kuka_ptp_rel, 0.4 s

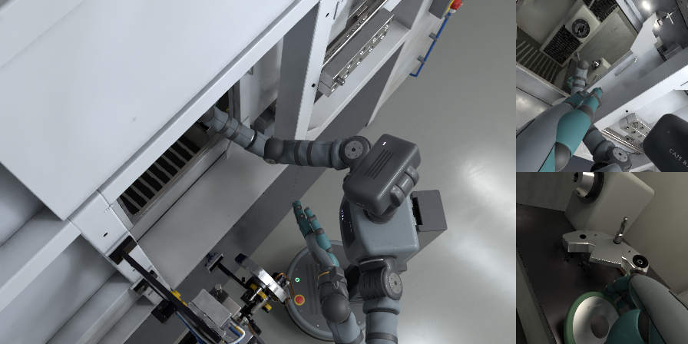R joints 59 17 12 65 -44 -105 63, 512 -473 1111, 10 -11 -99, -20 -98 9, 93, tips 15 -8 124, 21 99 125, 4 101 125, -13 95 122, -28 96 106. L joints 132 77 -79 129 -12 51 -115, 183 41 1443, -62 -77 -15, -78 59 20, 30, tips 55 -104 74, 26 -143 97, 5 -153 102, -17 -145 98, -40 -123 85. Torso joints 839. Camera 425 411 2664, -5 -38 -93, -100 8 2

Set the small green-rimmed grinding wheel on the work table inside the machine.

R: PTP_REL {A1 4.29, A2 2.02, A3 2.74, A4 -15.40, A5 -0.18, A6 1.73, A7 6.85}
R: GRIP(78.0)
L: GRIP(29.8)
